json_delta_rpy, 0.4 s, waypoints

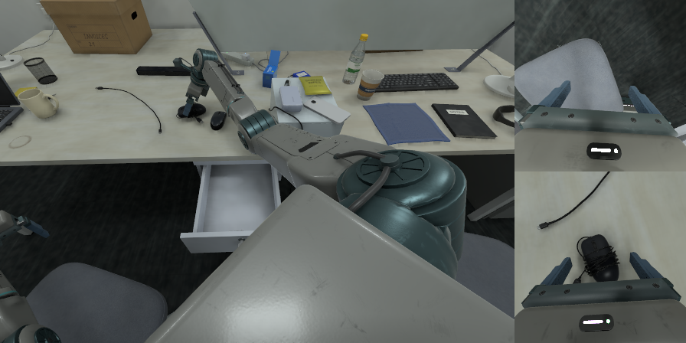R 842 -438 803, 43 25 -87, 61 -79 7, 110. L 724 240 730, 0 0 -100, 0 -100 0, 110. Camera 107 -57 1324, 43 -46 -78, -73 -68 0

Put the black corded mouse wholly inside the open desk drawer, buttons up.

{"right": {"position": {"x": 14.7, "y": 9.7, "z": -29.9}, "rotation": {"roll": 0.1, "pitch": 0.0, "yaw": 0.4}}, "left": {"position": {"x": 0.1, "y": -0.2, "z": -0.2}, "rotation": {"roll": -0.1, "pitch": -0.1, "yaw": 0.0}}}
